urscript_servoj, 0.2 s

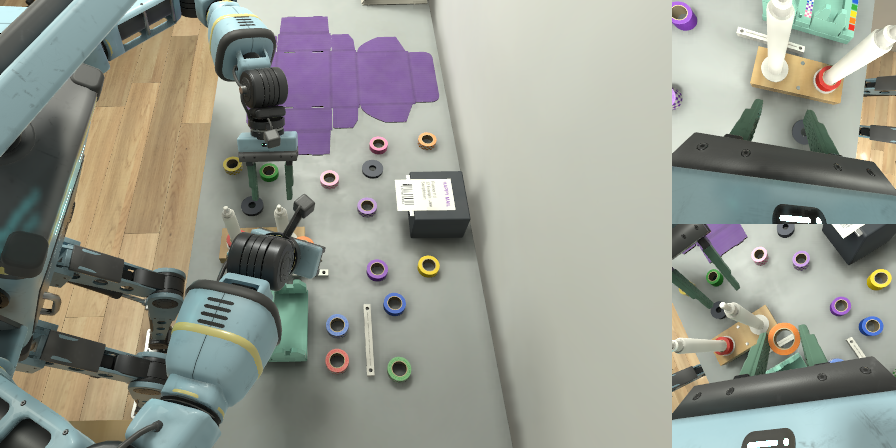R joints 133 35 -104 111 -87 44 6, 512 -22 133, 20 54 -81, 94 -34 0, 41. L joints 117 56 -95 120 -78 53 -33, 445 133 76, 1 -57 -82, -100 0 0, 58. Torso joints 351. Base. Camera 574 -431 882, 0 52 -85, 100 -1 -1
servoj([2.3176, 0.6083, -1.8189, 1.9308, -1.5137, 0.7756, 0.0964]) # right
rq_move(160) # right
servoj([2.0400, 0.9836, -1.6643, 2.0895, -1.3674, 0.9227, -0.5760]) # left
rq_move(121) # left
set_torso([0.351])
set_base([0.000, 0.000, 0.0000])

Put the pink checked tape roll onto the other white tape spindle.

servoj([2.3656, 0.6200, -1.8024, 2.0528, -1.4612, 0.7865, 0.0603]) # right
rq_move(170) # right
servoj([2.0297, 0.9801, -1.6534, 1.9197, -1.2598, 0.9696, -0.7717]) # left
set_torso([0.350])
set_base([0.000, 0.000, 0.0001])
